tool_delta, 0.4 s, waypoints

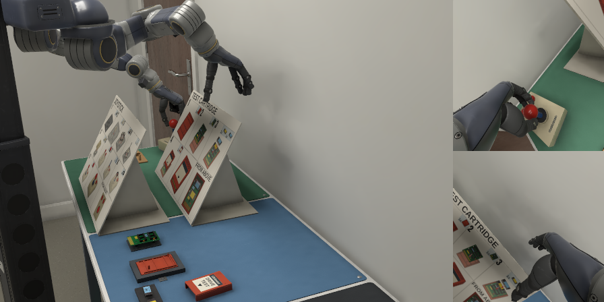R -17 344 1421, 0 100 0, 80 0 59, 96, tips 15 -12 123, 21 106 124, 4 106 125, -13 107 122, -28 104 102. L -212 557 1890, 0 100 0, -100 0 -3, 27, tips 16 -25 124, 24 -66 125, 7 -67 125, -10 -40 59, -21 -40 53. Base. Camera 666, -1 34 94, 100 4 0

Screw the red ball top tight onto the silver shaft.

R500500500t500500500 L497499500500500555485t501486497i499508498m500506498r500499498l500499499 B500500500
